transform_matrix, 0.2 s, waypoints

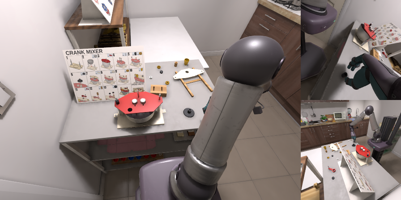R 340 -215 56, 0 0 -100, 15 99 0, 28, tips 15 26 125, 24 68 126, 7 69 125, -10 40 66, -21 39 60. Base. Camera 17 144 634, 62 -7 -78, -11 -99 0
matrix: -0.989 0.145 0.000 0.340 0.145 0.989 0.000 -0.215 0.000 0.000 -1.000 0.056; gripper: 0.028; thumb: 0.015 0.026 0.125; index: 0.024 0.068 0.126; middle: 0.007 0.069 0.125; ring: -0.010 0.040 0.066; little: -0.021 0.039 0.060
base: 0.000 0.000 0.000

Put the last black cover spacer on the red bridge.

matrix: -0.989 0.145 0.000 0.341 0.145 0.989 0.000 -0.214 0.000 0.000 -1.000 0.049; little: -0.021 0.039 0.059
